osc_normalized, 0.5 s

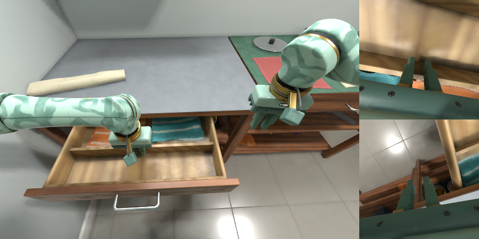R 465 -243 831, 0 0 -100, 18 98 0, 18. L 460 124 705, -1 1 -100, 1 100 1, 18. Base. Head -3 52. Camera 241 -4 1158, 61 -3 -79, -5 -100 0

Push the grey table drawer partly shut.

[0.000, 0.000, 0.000, 0.000, 0.000, 0.000, 0.67, 0.134, -0.004, 0.002, 0.000, 0.000, 0.000, 0.67, 0.000, 0.000, 0.000, 0.000, 0.000]
